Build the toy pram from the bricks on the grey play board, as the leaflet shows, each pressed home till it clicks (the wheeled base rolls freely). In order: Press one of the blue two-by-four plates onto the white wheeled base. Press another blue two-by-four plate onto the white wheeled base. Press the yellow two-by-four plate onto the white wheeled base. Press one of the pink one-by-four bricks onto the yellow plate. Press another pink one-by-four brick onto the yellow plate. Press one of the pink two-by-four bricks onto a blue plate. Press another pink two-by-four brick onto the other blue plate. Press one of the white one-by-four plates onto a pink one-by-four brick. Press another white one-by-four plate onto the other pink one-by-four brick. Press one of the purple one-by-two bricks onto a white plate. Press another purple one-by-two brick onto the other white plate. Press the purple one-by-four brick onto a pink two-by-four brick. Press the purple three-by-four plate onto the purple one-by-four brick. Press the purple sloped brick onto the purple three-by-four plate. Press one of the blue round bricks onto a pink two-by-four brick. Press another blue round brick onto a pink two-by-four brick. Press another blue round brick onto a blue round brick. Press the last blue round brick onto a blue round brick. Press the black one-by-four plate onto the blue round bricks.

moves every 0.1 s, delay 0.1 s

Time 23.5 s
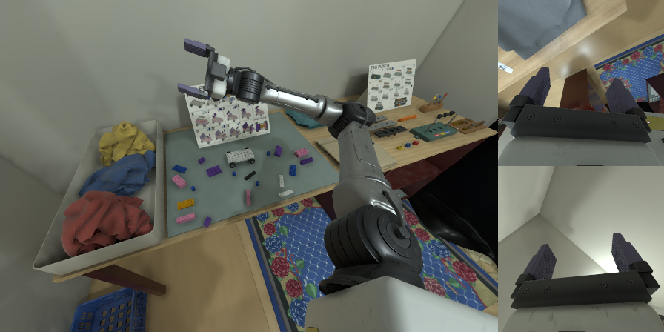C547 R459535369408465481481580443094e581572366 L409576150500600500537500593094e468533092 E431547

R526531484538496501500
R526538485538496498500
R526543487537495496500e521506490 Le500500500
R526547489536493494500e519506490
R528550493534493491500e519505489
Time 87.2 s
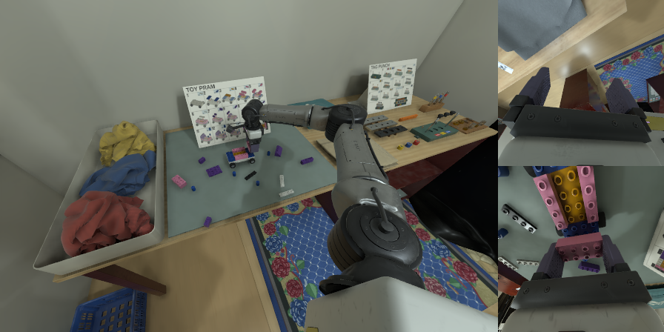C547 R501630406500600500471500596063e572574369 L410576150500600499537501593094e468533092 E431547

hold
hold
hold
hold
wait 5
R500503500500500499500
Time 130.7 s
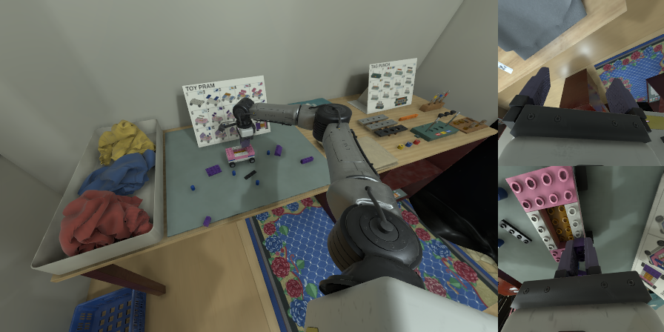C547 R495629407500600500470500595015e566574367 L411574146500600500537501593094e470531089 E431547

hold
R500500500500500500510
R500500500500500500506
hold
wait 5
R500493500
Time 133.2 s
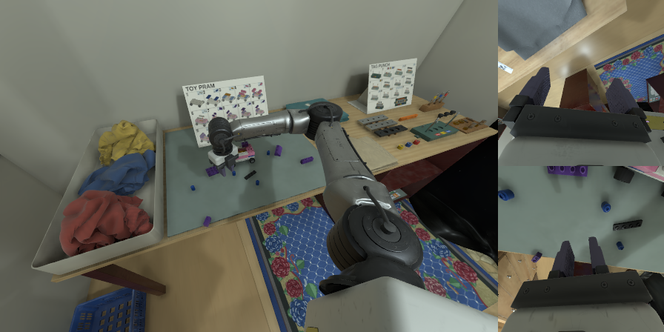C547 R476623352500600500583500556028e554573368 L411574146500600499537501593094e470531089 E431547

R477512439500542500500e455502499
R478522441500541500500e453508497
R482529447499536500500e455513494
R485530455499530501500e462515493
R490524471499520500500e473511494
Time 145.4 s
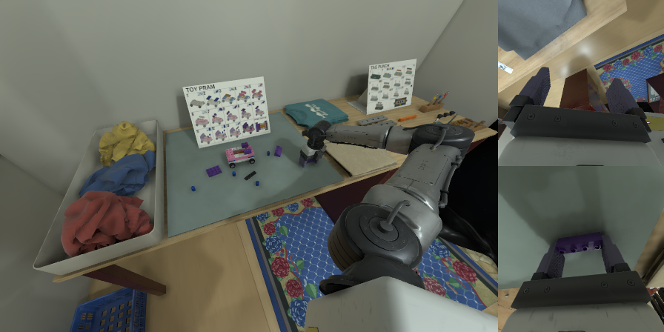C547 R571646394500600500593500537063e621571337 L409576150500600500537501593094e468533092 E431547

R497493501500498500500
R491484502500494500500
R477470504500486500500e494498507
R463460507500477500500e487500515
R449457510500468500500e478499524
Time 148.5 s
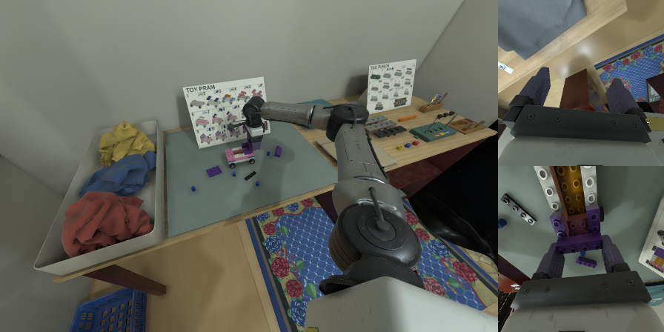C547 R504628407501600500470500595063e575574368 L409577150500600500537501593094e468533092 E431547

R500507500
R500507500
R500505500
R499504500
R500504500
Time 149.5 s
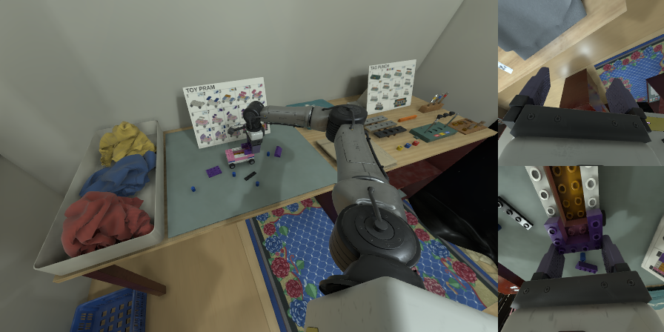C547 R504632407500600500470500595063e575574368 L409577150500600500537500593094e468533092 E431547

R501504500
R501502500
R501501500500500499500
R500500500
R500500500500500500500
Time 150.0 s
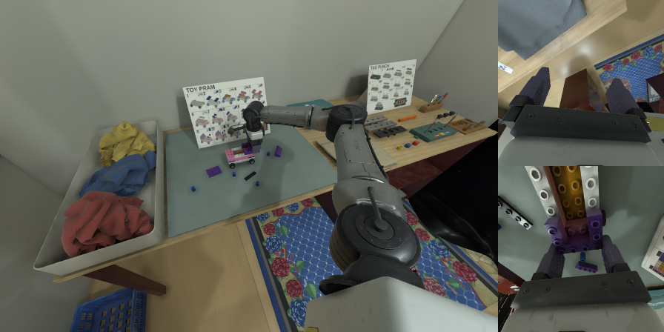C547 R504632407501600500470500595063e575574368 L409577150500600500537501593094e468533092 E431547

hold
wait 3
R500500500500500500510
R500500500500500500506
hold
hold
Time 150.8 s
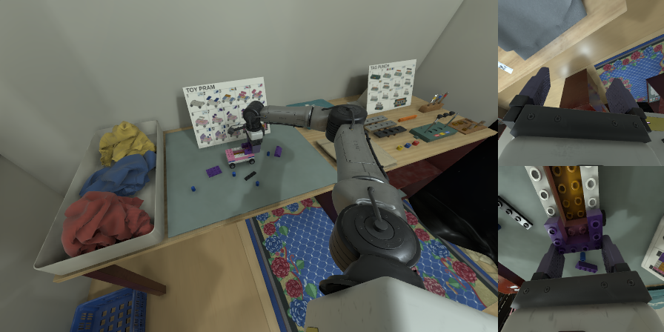C547 R504632407501600500470500595063e575574368 L409576150500600500537501593094e468533092 E431547

hold
hold
hold
hold
R500493500
R500486500
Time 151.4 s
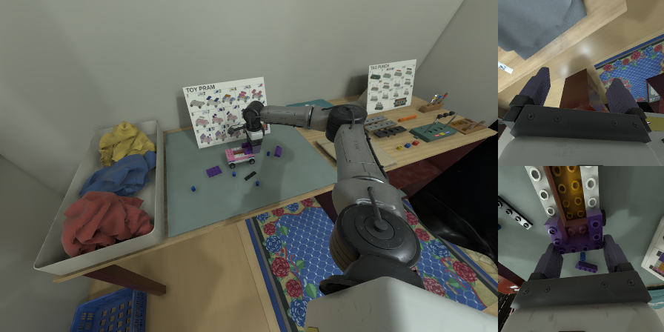C547 R504631407501600500470500595069e575574368 L409576150500600500537501593094e468533092 E431547

R500483500
R498485499500502500507
R490491495500508500500
R480497489500516500500
R466500481500528500500
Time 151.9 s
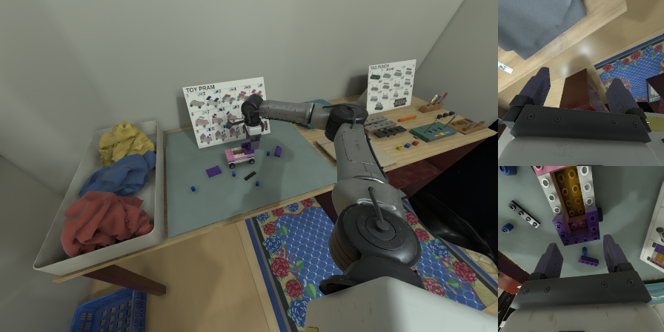C547 R500625405500600500482500598069e573574368 L409577150500600500537501593094e468533092 E431547

R454501475500539500500
R445500471500546500500
R443500470500548500500e456503507
R444503470500548500500e455501504
R446508472500546500500
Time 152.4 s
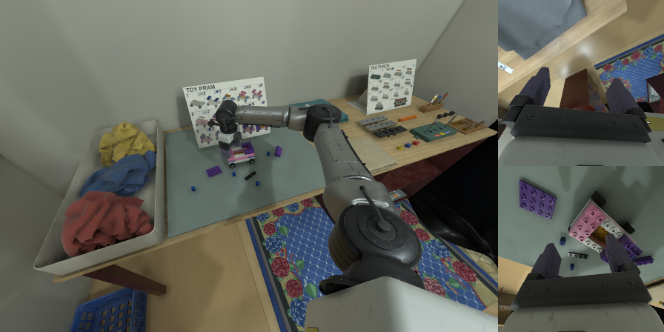C547 R473625391500600500557500582076e552575372 L409576150500600499537501593094e468533092 E431547

R455520476500539500500
R465530481500530501500
R481535489500518501500
R493533495500508500500
R499524500
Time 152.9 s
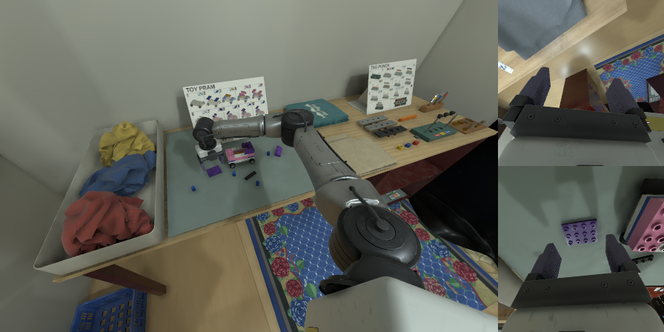C547 R458639382500600499588500548076e537581371 L410576150500600499537501593094e468533092 E431547

R500514500
hold
R500501500
hold
hold
hold
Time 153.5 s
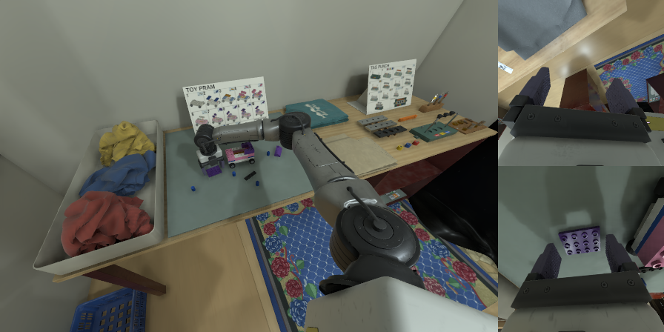C547 R457643382500600500588500548076e537582371 L409576150500600500537501593094e468533092 E431547

R500503500
R501507501500501500500
R501509501
R500508500
R500506500
R500504500
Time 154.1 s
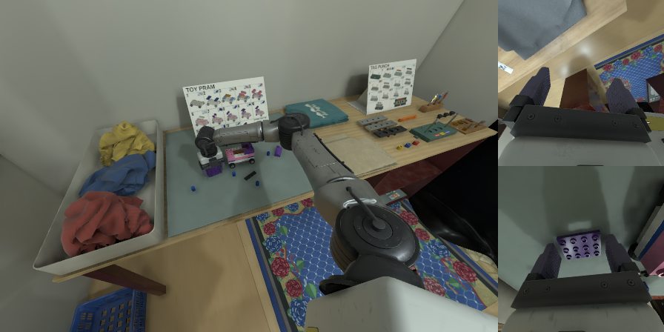C547 R457646383500600500588500547076e536583371 L409576150500600500537501593094e468533092 E431547

R500502500
R500501500
R500500500501500500478
hold
hold
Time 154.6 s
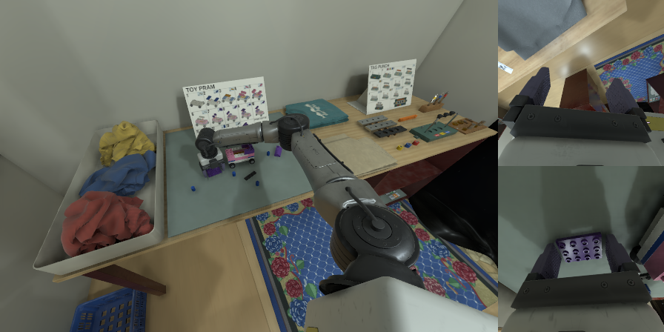C547 R458647382500600500588500547075e536583371 L409576150500600500537501593094e468533092 E431547

hold
hold
hold
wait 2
R500494500
R500485500
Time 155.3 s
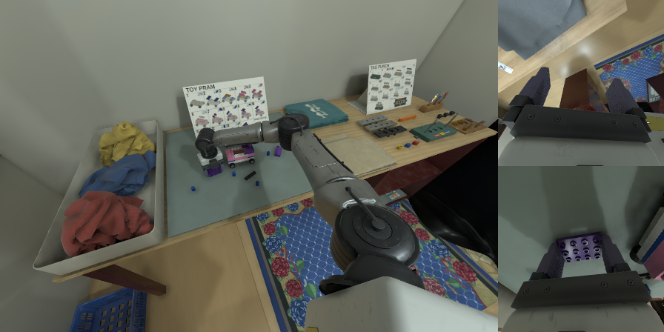C547 R458646382500600500588500547063e537583371 L409576150500600500537501593094e468533092 E431547

R502471502500498500500
R506460504499494500500
R515456509499484500500
R526460515500474500500
R537474521500464500500
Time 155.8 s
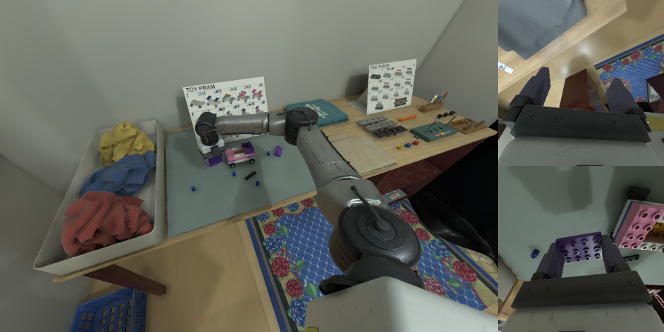C547 R464628386500600500576500565063e544577372 L409576150500600500537500593094e468533092 E431547

R544488524500458500500
R547497526500454499500
R547500527501453500500
R545500526501455500500
R541500524500458500500
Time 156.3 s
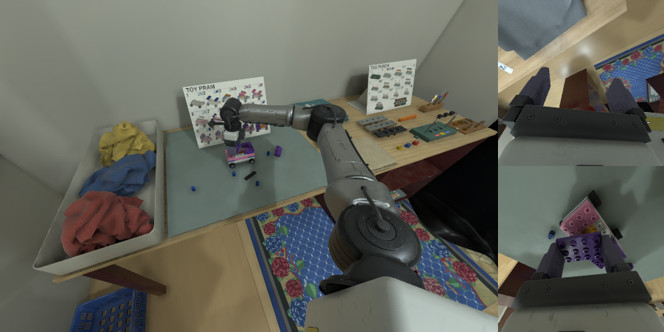C547 R487624399499600501506499600063e564575370 L409576150500600500537500593094e468533092 E431547

R531502518500467500500
R521504512500478500500
R510504506501489500500
R504503502
R500502500500499500500
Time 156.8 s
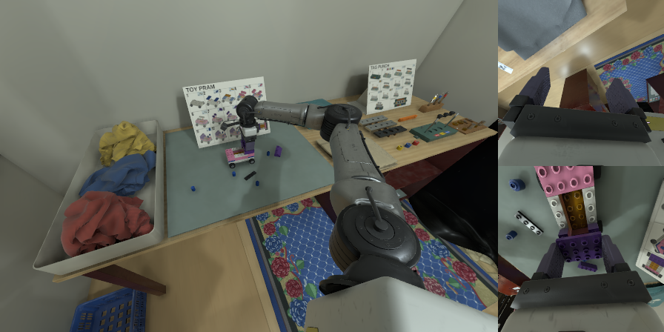C547 R497626405499600501471499596063e571574369 L409576150500600500537501593094e468533092 E431547

R500501500
hold
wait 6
R500501500
R500502500
R500503499
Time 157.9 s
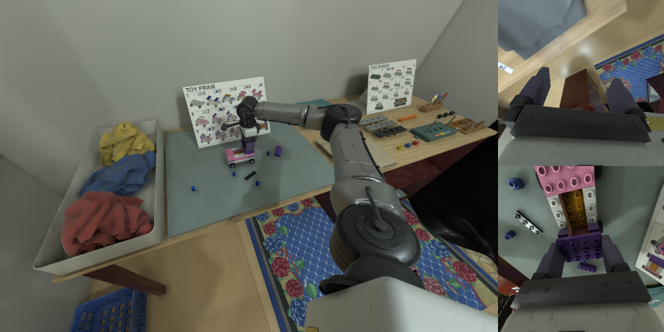C547 R497626405499600501470499596063e571574369 L409576150500600500537501593094e468533092 E431547

R500504499
R500504500
R500506500
R500508500
R500509500
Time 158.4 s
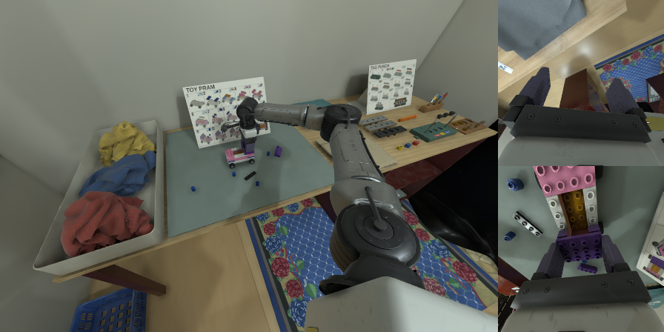C547 R497627405499600500470499596063e571574369 L409576150500600500537500593094e468533092 E431547

R501511500
R501513500
R501512500500500499500
hold
R501508500
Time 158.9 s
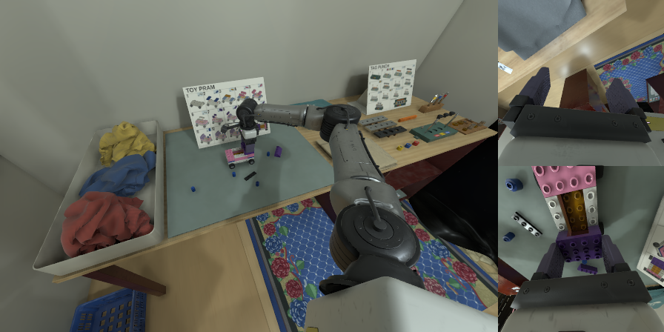C547 R497628405499600500470500596063e570575369 L409576150500600500537500593094e468533092 E431547

R501504500
R501502500
R501500500
hold
R500500500
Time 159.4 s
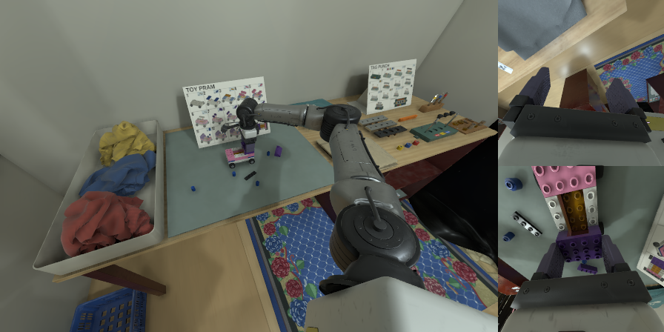C547 R497628405500600500470500596063e571574369 L409576150500600500537501593094e468533092 E431547

hold
hold
R500500500500500500510
R500500500500500500506
hold
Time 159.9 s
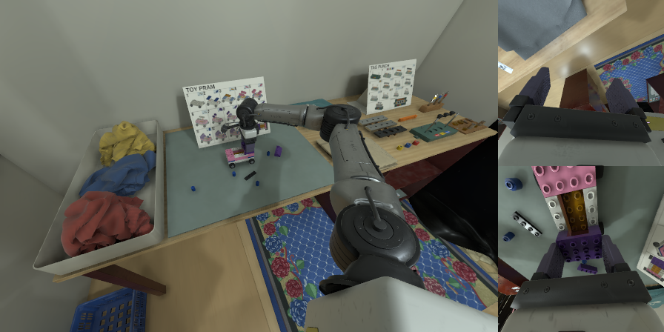C547 R497628405499600500470500596063e571574369 L409576150500600500537501593094e468533092 E431547

hold
hold
hold
hold
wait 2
R500493500
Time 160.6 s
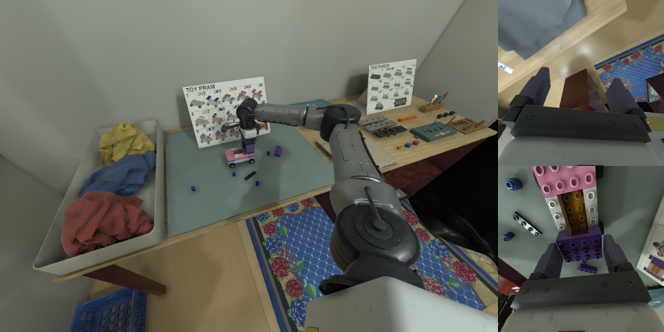C547 R497628405500600500470500596069e570574369 L409576150500600500537501593094e468533092 E431547

R501487500
R505487501500502500500
R512492503500505500507
R527497507500512500500
R544503511500518500500
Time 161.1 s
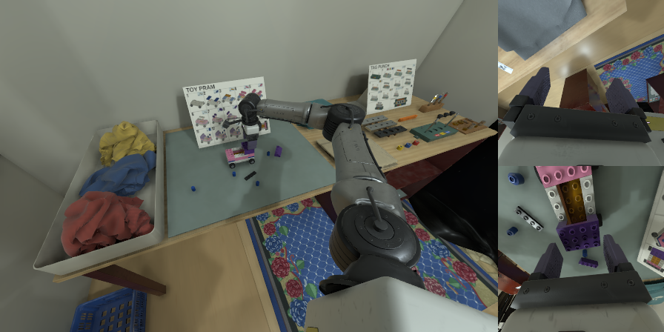C547 R503623406499600500479499598069e575573368 L409576150500600500537501593094e468533092 E431547

R558513515500524500500e538498486 Le500500500
R563524517500527500500
R559532515499525500500
R551535513499521499500
R534526509500515500500
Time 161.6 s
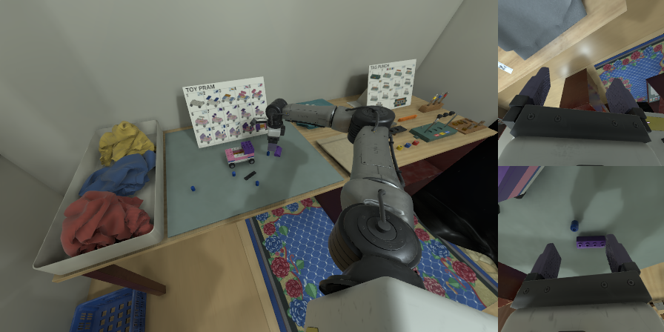C547 R532636414500600500521500598076e592572361 L409576149500600500537500593094e468533092 E431547

R518515505501508500500
R507506502
hold
hold
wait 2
R500505500
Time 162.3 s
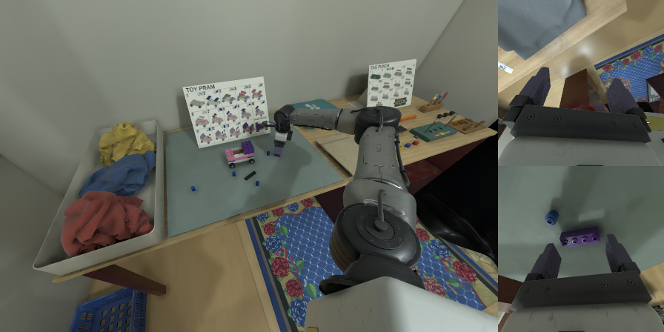C547 R537640415500600500528500596076e593571360 L409576150500600500537501593094e468533092 E431547

R500509500
R500512500
R500512500
R500510500
R500506500
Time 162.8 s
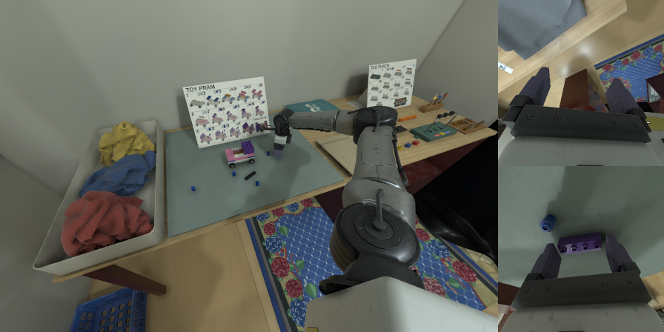C547 R537645415500600500528500596076e592572361 L409576150500600500537501593094e468533092 E431547

R500503500
hold
hold
R500500500500500500478
hold
hold
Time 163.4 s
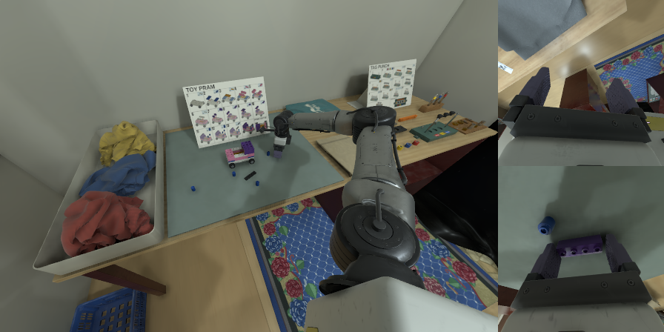C547 R537646415500600500528500596073e592572361 L409576150500600500537501593094e468533092 E431547

hold
hold
hold
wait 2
R498493500
R495485499500498500500
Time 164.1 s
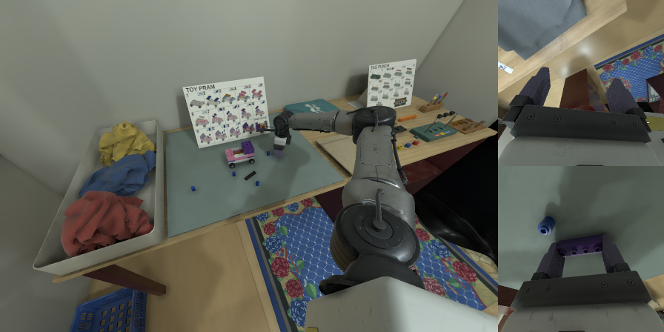C547 R537645415500600500528500596063e592572361 L409576150500600500537501593094e468533092 E431547

R486472496500494500500
R474461493500488500500
R459456490499482500500
R447458487499477500500
R442470485500475500500
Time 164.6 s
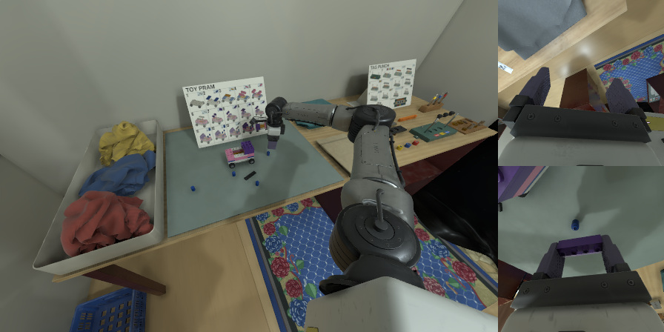C547 R521626411500600500503500600063e587571363 L409576150500600499537501593094e468533092 E431547

R443483485500475500500
R454495488500480500500
R465501491500485500500
R481504495500491500500
R491504498
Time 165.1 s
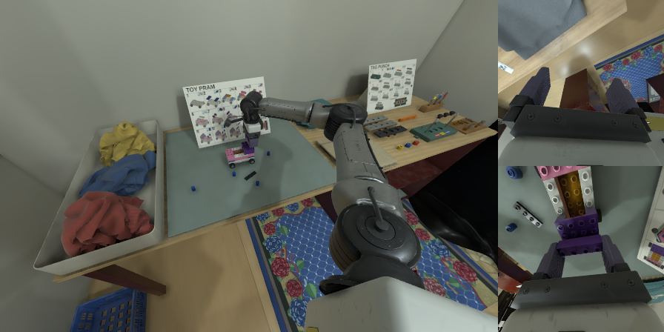C547 R500622406500600500471500596063e572574369 L409576150500600499537501593094e468533092 E431547

R498502500500499501500
hold
hold
hold
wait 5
R500502500
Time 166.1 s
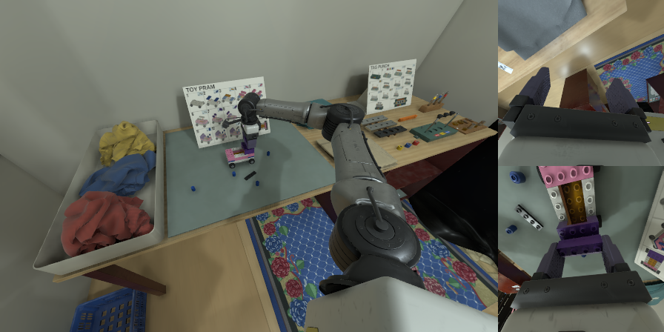C547 R499623406499600500470500595063e572574369 L409576150500600500537501593094e468533092 E431547

R501503499
R501504499
R500504500
R500505500
R500505500
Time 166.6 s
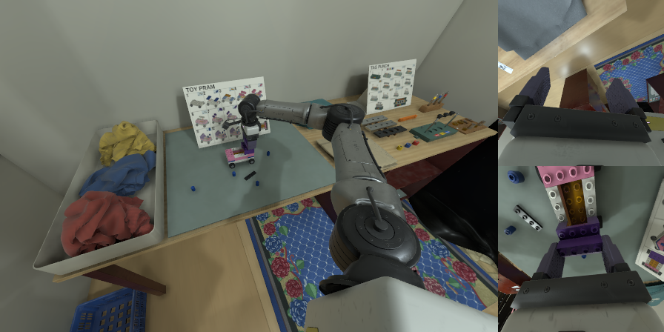C547 R499624406499600500470500595063e572574369 L409576150500600500537501593094e468533092 E431547

R501507500500500499500
R501509500
R500512500
R500513499
R501512500
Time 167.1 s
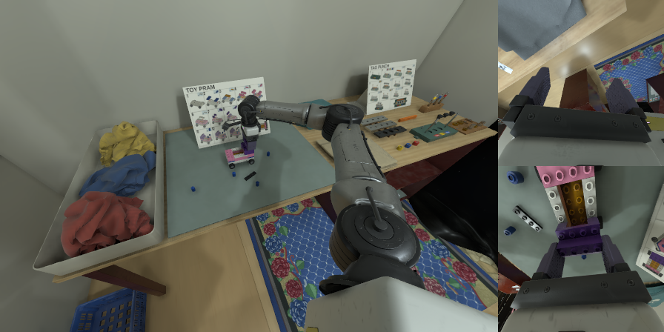C547 R499625405499600500470500595063e572574369 L409576150500600500537500593094e468533092 E431547

R501510500
R502508500
R501504500
R501502500
R500500500
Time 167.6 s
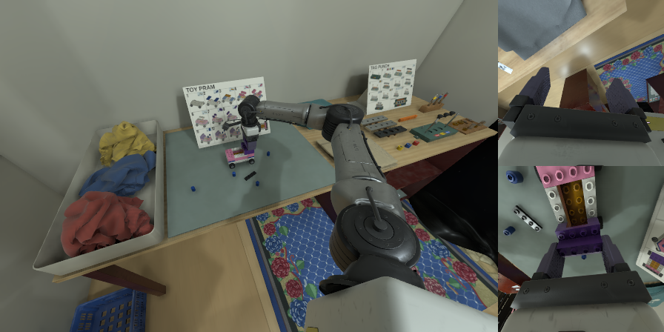C547 R499625406500600500470500595063e572574369 L409576149500600500537501593094e468533092 E431547

hold
hold
hold
R500500500500500500510
R500500500500500500506
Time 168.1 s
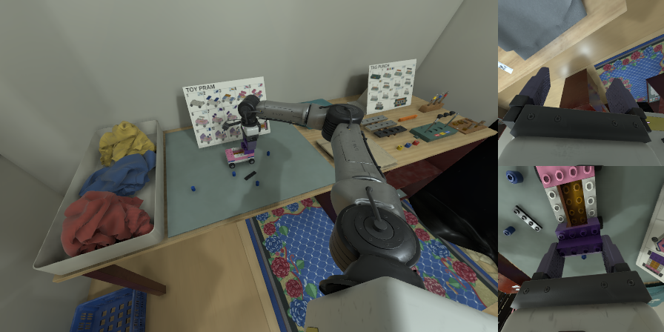C547 R499625406500600500470500595063e572574369 L409576150500600500537501593094e468533092 E431547

hold
hold
hold
hold
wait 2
R500493500
